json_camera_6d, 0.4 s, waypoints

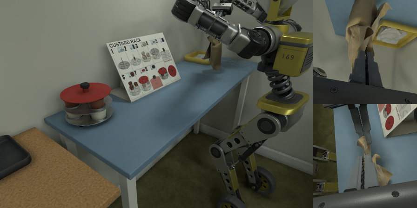R 355 -488 1233, -43 89 -16, -79 -28 55, 2. L 310 -436 1208, 44 37 82, -79 -28 55, 2. Base. Camera 463, 0 -89 -46
{"right": {"position": [0.355, -0.488, 1.233], "rotation": [-0.441, -0.366, -0.819, -0.785, -0.285, 0.550], "gripper": 0.002}, "left": {"position": [0.310, -0.436, 1.208], "rotation": [-0.431, 0.887, -0.166, -0.787, -0.280, 0.549], "gripper": 0.002}, "base": [0.000, 0.000, 0.000]}

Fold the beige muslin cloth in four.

{"right": {"position": [0.355, -0.487, 1.233], "rotation": [-0.441, -0.365, -0.820, -0.786, -0.284, 0.549], "gripper": 0.006}, "left": {"position": [0.304, -0.427, 1.205], "rotation": [-0.434, 0.886, -0.162, -0.785, -0.285, 0.550], "gripper": 0.005}, "base": [0.000, 0.000, 0.000]}
